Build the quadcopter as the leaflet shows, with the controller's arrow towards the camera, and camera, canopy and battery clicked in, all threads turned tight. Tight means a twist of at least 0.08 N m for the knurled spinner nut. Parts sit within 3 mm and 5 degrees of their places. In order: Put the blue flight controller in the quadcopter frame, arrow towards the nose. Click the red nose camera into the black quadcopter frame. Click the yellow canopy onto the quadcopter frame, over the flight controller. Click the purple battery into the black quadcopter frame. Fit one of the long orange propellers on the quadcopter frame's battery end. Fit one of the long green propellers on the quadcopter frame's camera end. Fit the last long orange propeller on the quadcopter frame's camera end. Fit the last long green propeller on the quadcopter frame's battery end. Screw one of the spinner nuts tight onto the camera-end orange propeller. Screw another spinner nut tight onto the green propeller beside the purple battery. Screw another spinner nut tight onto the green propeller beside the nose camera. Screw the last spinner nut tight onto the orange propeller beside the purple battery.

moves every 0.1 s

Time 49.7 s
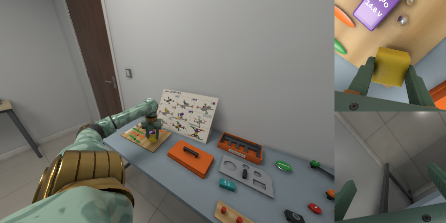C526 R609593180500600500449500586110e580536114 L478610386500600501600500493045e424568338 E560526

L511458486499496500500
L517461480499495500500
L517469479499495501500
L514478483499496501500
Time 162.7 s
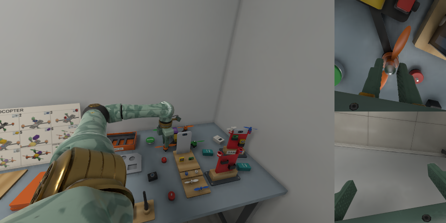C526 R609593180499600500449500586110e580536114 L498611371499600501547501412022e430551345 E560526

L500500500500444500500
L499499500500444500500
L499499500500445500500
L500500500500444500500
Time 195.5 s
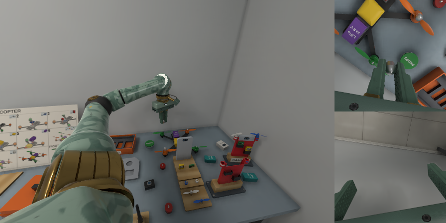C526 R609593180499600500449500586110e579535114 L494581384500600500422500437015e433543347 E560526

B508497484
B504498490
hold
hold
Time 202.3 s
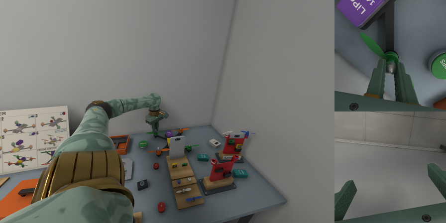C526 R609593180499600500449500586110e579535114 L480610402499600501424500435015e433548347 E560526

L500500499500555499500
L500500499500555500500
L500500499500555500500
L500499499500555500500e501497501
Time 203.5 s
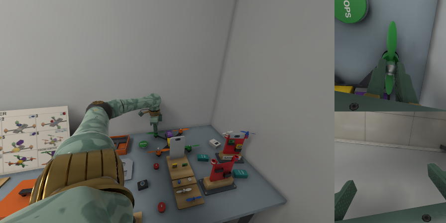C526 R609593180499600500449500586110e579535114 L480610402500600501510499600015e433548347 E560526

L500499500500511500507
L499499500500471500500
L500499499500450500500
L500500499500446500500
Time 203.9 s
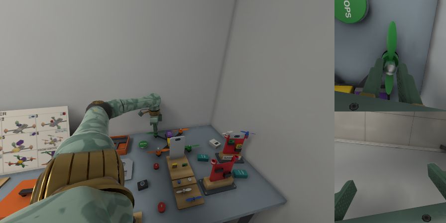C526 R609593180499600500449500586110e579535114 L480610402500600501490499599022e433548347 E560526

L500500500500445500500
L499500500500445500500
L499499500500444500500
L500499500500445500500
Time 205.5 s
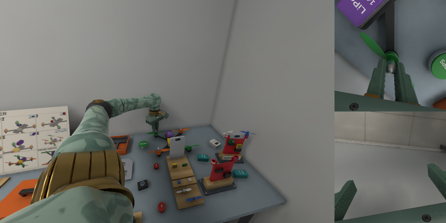C526 R609593180499600500449500586110e579535114 L480610402500600500425500434014e433547347 E560526

L500500499500556499500
L500500499500555499500
L500500499500555500500
L500500499500555500500
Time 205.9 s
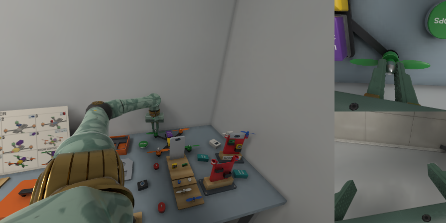C526 R609593180499600500449500586110e579534114 L480610402500600501400500509014e433549347 E560526

L500500499500555500500
L500500500500555500500e500498501
L500500500500555500500
L500500500500555500500
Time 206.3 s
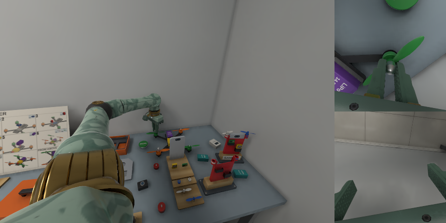C526 R609593180499600500449500586110e579535114 L480610402500600501436499577014e433549347 E560526

L500500500500555500500e500500501
L500500500500555500500
L499500500500554500500
L499500500500547500510e500500501
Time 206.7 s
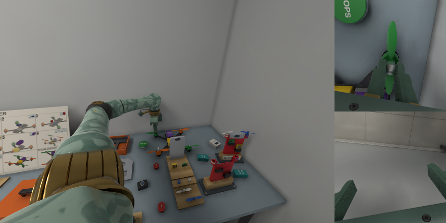C526 R609593180499600500449500586110e579534114 L480610402500600501510499600014e433549347 E560526

L499500500500512500508
L500499500500471500500
L500499499500449500500
L500499500500445500500
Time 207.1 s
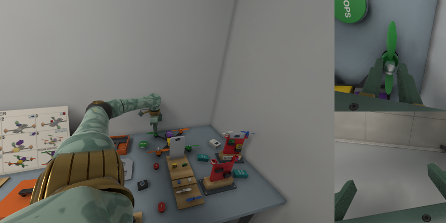C526 R609593180499600500449500586110e579534114 L480610402500600501490499599022e433548347 E560526

L500500500500445500500
L500500500500444500500
L499500499500445500500
L499499499500446500500
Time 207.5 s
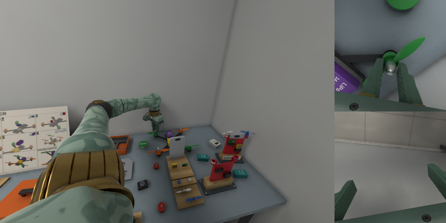C526 R609593180499600500449500586110e579534114 L480611402499600501422499562022e433548347 E560526

L500499500500445500500
L500500500500444500500
L500500500500445500500
L499499500500445500500
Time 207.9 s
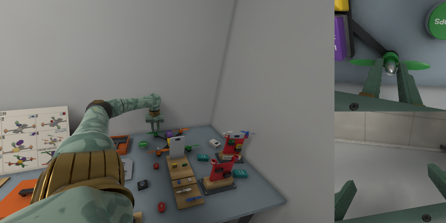C526 R609593180499600500449500586110e579534114 L480611402500600500401500488022e433547347 E560526

L499499500500445500500
L500500500501445500500
L500500500501445500500
L500500499500448500500
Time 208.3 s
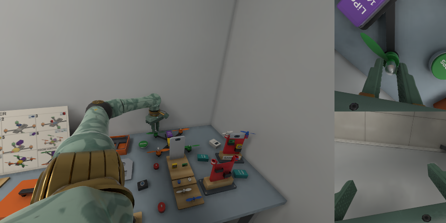C526 R609593180499600500449500586110e579534114 L480610402500600501439501421022e433548347 E560526

L500500499500467500500
L500499500500487500500
hold
hold
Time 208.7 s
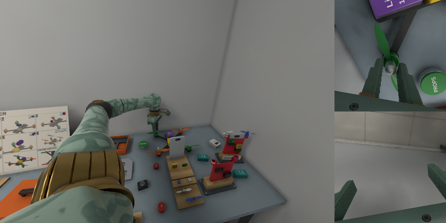C526 R609593180499600500449500586110e579534114 L480610402500600501465501406022e433548347 E560526

L499500499500523500478
L499500499500545500500
L500500500500554499500
L500500500500554500500
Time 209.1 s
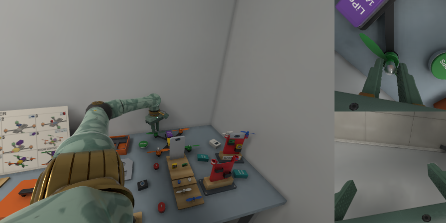C526 R609593180499600500449500586110e579534114 L480611402500600501424501435022e433549347 E560526

L500500500500555500500
L500499500500555500500
L500499500500555500500
L500499499500556500500
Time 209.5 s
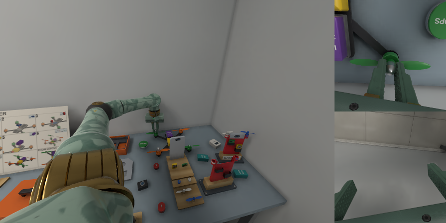C526 R609593180499600500449500586110e579534114 L480611402500600501400500508014e433549347 E560526

L500499499500555500500e500499500
L500499499500555500500
L500499500500555500500
L500499500500555500500
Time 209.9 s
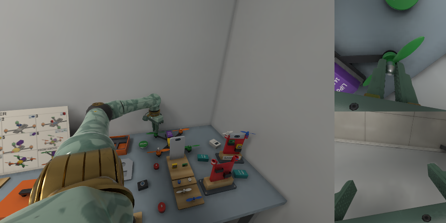C526 R609593180499600500449500586110e580534114 L480611402500600501436500577014e433550347 E560526

L500499500500555500500e500503500
L500499499500554500500
L500499499500554500500
L500499500500548500510
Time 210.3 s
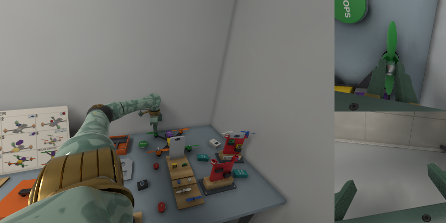C526 R609593180500600500449500586110e579534114 L480611402500600500510500599014e433553346 E560526

L500499500500511500508
L500499499500471500500
L499500499500449500500
L499500500500445500500
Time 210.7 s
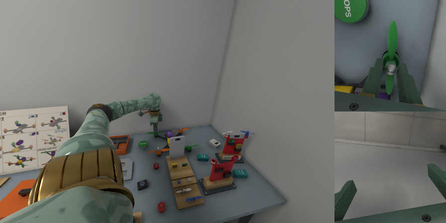C526 R609593180499600500449500586110e579535114 L480611402500600501490499599022e433551347 E560526

L500499500500445500500
L500499500500445500500
L499500500500445500500
L499500500500445500500
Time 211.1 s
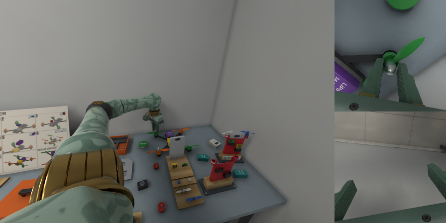C526 R609593180499600500449500586110e579535114 L480610402500600501422499562022e433549347 E560526

L500500499500445500500
L500499499500445500500
L500499500500445500500
L499500500500445500500
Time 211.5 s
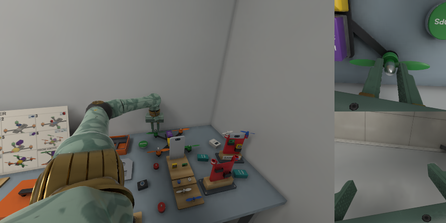C526 R609593180499600500449500586110e579534114 L480610402500600500401500488022e433548347 E560526

L499499500500445500500
L500500500500445500500
L500500500501445500500
L500499500501452500478
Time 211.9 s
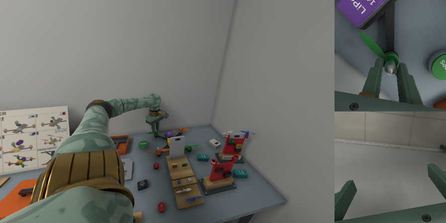C526 R609593180499600500449500586110e579534114 L480610402499600501439500420022e433548347 E560526

L500499499500489499500
L500500499500530500500
L500500499500551500500e500497500
L500500500500555500500
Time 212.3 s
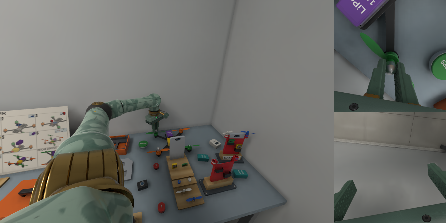C526 R609593180499600500449500586110e579535114 L480611402500600501425501434015e433549347 E560526

L499500499500556500500
L499500499500556500500
L500500500500555500500
L500500500500555500500e501496502
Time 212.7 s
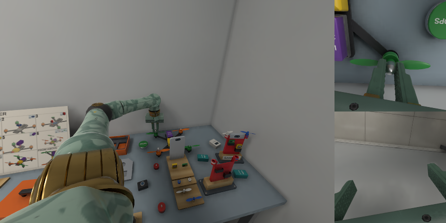C526 R609593180499600500449500586110e580534114 L480611402500600501400500508015e433550347 E560526

L500500500500555500500
L500500500500555500500
L500500500500555500500
L500500500500555500500
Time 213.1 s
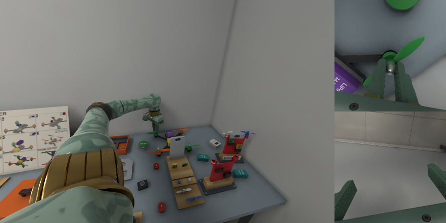C526 R609593180500600500449500586110e579535114 L480611402500600501436500577015e433550347 E560526

L500500500500555500500
L500500500500555500500e501505500
L500500500500555500500
L500500500500548500510
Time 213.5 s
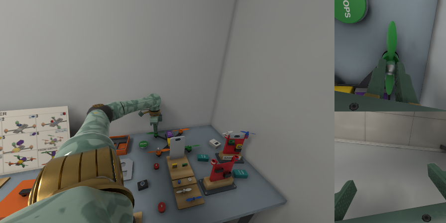C526 R609593180500600500449500586110e579535114 L480611402500600500510500599015e433552347 E560526

L500500500500511500507
L499500500500471500500
L499499500500449500500
L499499499500445500500
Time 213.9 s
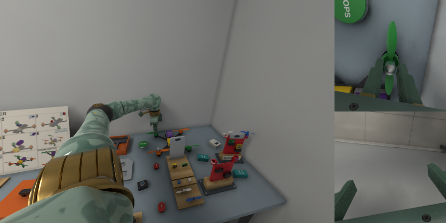C526 R609593180499600500449500586110e579534114 L480611402500600500489500599022e433550347 E560526

L500499499500445500500
L500500500500445500500
L500499500500445500500
L499499500500446500500
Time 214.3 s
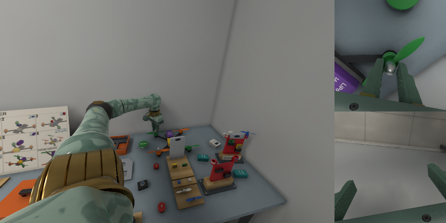C526 R609593180499600500449500586110e579534114 L480611402500600501422499562022e433549347 E560526

L499500499500445500500
L500500500500444500500
L500500500500444500500
L500499500500445500500
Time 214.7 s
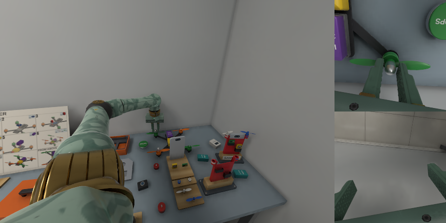C526 R609593180499600500449500586110e579534114 L480611402500600501401500487022e433548347 E560526

L499499499500446500500
L500499500500446500500
L500500500500445500500
L500500500500452500478
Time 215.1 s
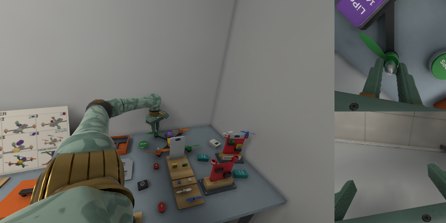C526 R609593180499600500449500586110e579534114 L480611402499600500439500421022e434547347 E560526

L499500500500489500500
L499499500500530500500
L500499500501551500500
L500499500500555499500
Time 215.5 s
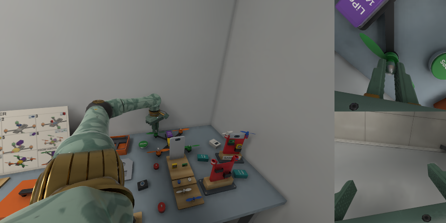C526 R609593180499600500449500586110e579534114 L480611402499600501424500435015e433548347 E560526

L500499500500555499500
L500499500500555500500
L500499499500555500500e499500501
L500499499500555500500
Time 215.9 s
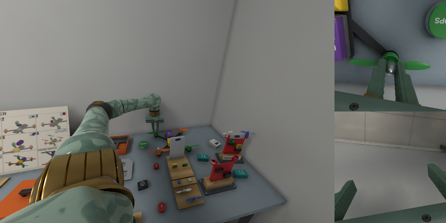C526 R609593180499600500449500586110e579534114 L480611402500600501400500508015e433549347 E560526

L500499499500555500500
L500499500500555500500
L500499500500555500500
L500499500500555500500
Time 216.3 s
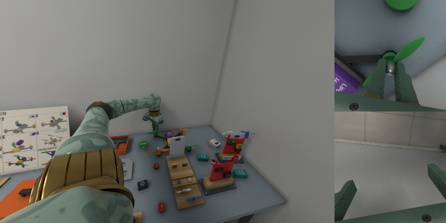C526 R609593180500600500449500586110e579535114 L480611402500600501436499577015e433549347 E560526

L500499499500555500500
L500499499500555500500e500504500
L500499499500555500500
L501499500500551500500
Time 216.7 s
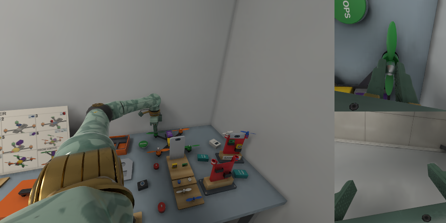C526 R609593180499600500449500586110e579534114 L480611402499600501510499600015e433551347 E560526

L501499500500534500500
hold
hold
hold
hold
